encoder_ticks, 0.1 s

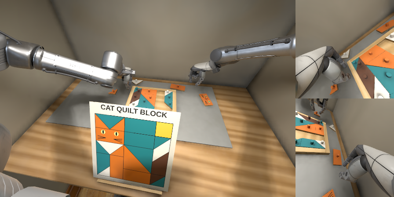R joints 101 50 -115 85 129 -24 -20, 757 -171 89, 0 0 -100, 62 78 0, 11, tips 15 31 134, 16 70 136, 7 47 80, -11 43 71. L joints 89 65 -104 118 45 -54 91, 667 208 89, -1 0 -100, -100 3 1, 11, tips 15 -31 134, 16 -70 135, 7 -47 80, -11 -43 71. Torso joints 639. Base. Camera 137 14 543, 69 11 -71, 16 -99 0
3202,2619,739,3011,3511,1775,1821,11,15,31,134,16,70,136,7,47,80,-11,43,71,3056,2790,870,3395,2561,1432,3084,11,15,-31,134,16,-70,135,7,-47,80,-11,-43,71,639,0,0,2048

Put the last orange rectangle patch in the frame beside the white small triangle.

3198,2587,745,2986,3505,1774,1839,11,15,32,134,16,70,136,7,47,80,-11,44,70,3047,2794,877,3402,2553,1378,3150,11,16,-31,134,17,-70,135,7,-47,80,-11,-43,71,639,0,0,2048
